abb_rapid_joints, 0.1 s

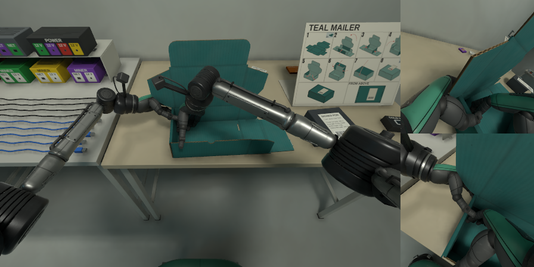R joints 68 17 -69 84 56 -78 63, 507 62 835, -40 24 -88, 92 10 -38, 96, tips 14 -15 122, 22 94 127, 4 106 125, -13 107 122, -28 104 102. L joints 45 27 -30 67 98 -60 6, 588 76 853, -32 -83 -45, -95 31 10, 53, tips 27 -15 124, 21 -84 125, 4 -83 125, -12 -85 122, -27 -79 109. Torso joints 232. Base. Head 0 42. Camera 140 -1 1279, 64 0 -77, 0 -100 0
T_ROB_R: MoveAbsJ [68.3,17.0,-69.2,84.3,56.0,-77.6,62.5], vmax, fine, tool0;
T_ROB_R: g_MoveTo 96.0;
T_ROB_R: Set_thumb [13.9,-15.0,121.5];
T_ROB_R: Set_index [22.2,94.1,127.0];
T_ROB_R: Set_middle [4.1,106.0,125.1];
T_ROB_R: Set_ring [-12.5,106.8,121.6];
T_ROB_R: Set_little [-28.1,104.4,102.2];
T_ROB_L: MoveAbsJ [44.7,26.9,-30.4,67.3,97.8,-60.0,5.7], vmax, fine, tool0;
T_ROB_L: g_MoveTo 53.2;
T_ROB_L: Set_thumb [26.5,-15.4,123.9];
T_ROB_L: Set_index [21.1,-83.9,125.2];
T_ROB_L: Set_middle [4.1,-83.3,125.0];
T_ROB_L: Set_ring [-12.0,-85.1,121.6];
T_ROB_L: Set_little [-27.1,-79.0,108.7];
Set_torso [232.3];
Set_base [0.0,0.0,0.0];
Set_head [0.0,42.1];

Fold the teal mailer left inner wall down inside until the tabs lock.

T_ROB_R: MoveAbsJ [68.2,16.7,-69.5,83.8,55.4,-76.9,62.2], vmax, fine, tool0;
T_ROB_R: g_MoveTo 85.8;
T_ROB_R: Set_thumb [12.4,-7.2,123.3];
T_ROB_R: Set_index [22.2,98.1,126.0];
T_ROB_R: Set_middle [4.1,106.0,125.2];
T_ROB_R: Set_ring [-12.6,106.7,121.6];
T_ROB_R: Set_little [-28.2,104.3,102.2];
T_ROB_L: MoveAbsJ [44.5,26.5,-30.4,66.2,98.1,-60.5,3.8], vmax, fine, tool0;
T_ROB_L: g_MoveTo 52.7;
T_ROB_L: Set_thumb [14.8,-13.1,124.0];
T_ROB_L: Set_index [21.2,-79.9,125.3];
T_ROB_L: Set_middle [3.7,-80.9,125.0];
T_ROB_L: Set_ring [-12.2,-84.9,121.7];
T_ROB_L: Set_little [-27.1,-78.8,108.8];
Set_base [0.1,-0.1,0.0];
Set_head [0.1,42.1];
